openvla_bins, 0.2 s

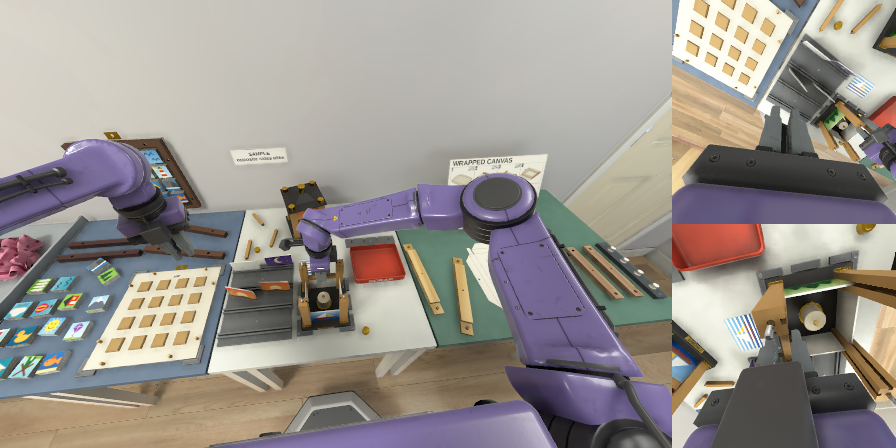R -44 147 668, 0 67 74, 10 74 -67, 22. L -334 58 488, 0 67 74, 89 -34 31, 14. Base. Camera 701, 0 -67 -74

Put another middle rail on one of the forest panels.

136 111 109 128 128 128 60 128 128 128 128 128 128 37 128 128 128
